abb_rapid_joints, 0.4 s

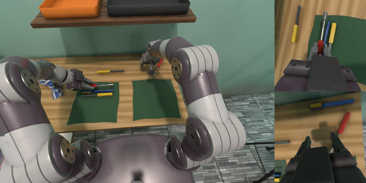R joints -8 4 48 72 -6 26 10, 572 -130 820, 50 2 -86, 4 -100 0, 70. L joints 23 -6 50 88 43 56 -145, 429 207 823, 23 -51 -83, -96 1 -28, 21. Torso joints 488. Base. Head -6 56. Camera 12 -7 1351, 55 -6 -83, -10 -100 0
T_ROB_R: MoveAbsJ [-7.7,4.2,48.5,71.6,-6.1,25.7,10.4], vmax, fine, tool0;
T_ROB_R: g_MoveTo 70.0;
T_ROB_L: MoveAbsJ [22.6,-6.4,49.5,88.0,42.6,55.9,-144.6], vmax, fine, tool0;
T_ROB_L: g_MoveTo 20.7;
Set_torso [487.5];
Set_base [0.0,0.0,0.0];
Set_head [-5.7,56.1];

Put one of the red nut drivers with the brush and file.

T_ROB_R: MoveAbsJ [-7.7,4.2,48.5,71.6,-6.2,25.6,10.5], vmax, fine, tool0;
T_ROB_L: MoveAbsJ [25.9,-5.1,46.1,93.6,42.4,55.7,-149.7], vmax, fine, tool0;
T_ROB_L: g_MoveTo 10.9;
Set_head [-5.6,56.1];
